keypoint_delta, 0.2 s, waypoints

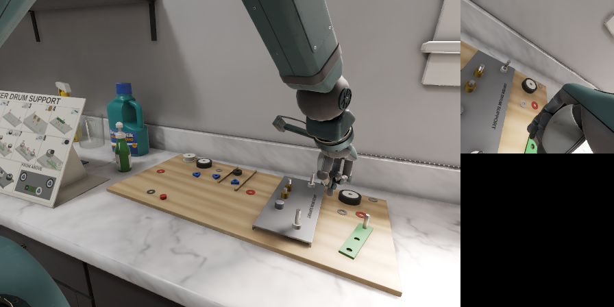R 223 245 466, 0 100 1, 79 0 61, 0, tips 21 44 80, 17 48 125, 6 44 75. Base. Camera 362, 1 34 94, 100 -3 0

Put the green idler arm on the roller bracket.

R529520443499500502501500500t500500500i500501501m500500500 B501500501
